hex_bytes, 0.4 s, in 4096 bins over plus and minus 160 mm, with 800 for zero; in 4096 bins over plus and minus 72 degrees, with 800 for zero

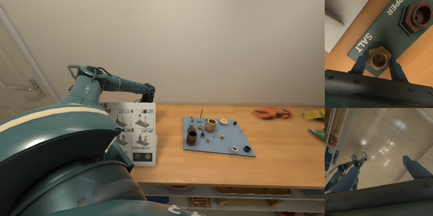R 636 185 -239, 0 100 0, 68 0 -73, 110. L -111 520 572, -15 98 -8, -47 0 88, 49. Base. Head 47 37. Camera 1439, 0 60 80, 100 0 0

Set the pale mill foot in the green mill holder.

8008008008008008000007FE802805800800800682800800800800800
